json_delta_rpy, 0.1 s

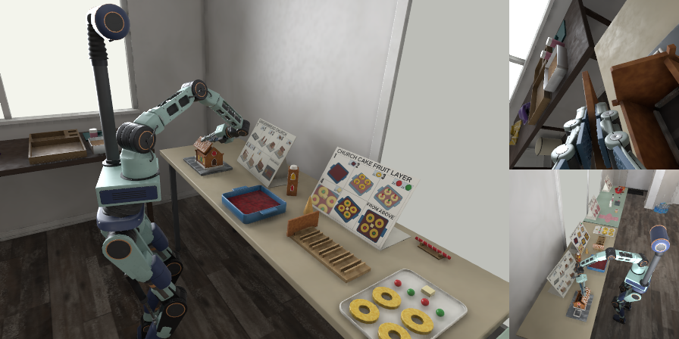R 365 523 169, -62 67 -41, 67 18 -71, 7. Base. Camera 111 -1244 731, 28 88 -38, 96 -29 3

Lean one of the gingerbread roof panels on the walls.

{"arm": {"position": {"x": -0.4, "y": 1.6, "z": 0.0}, "grip": 0.00}}
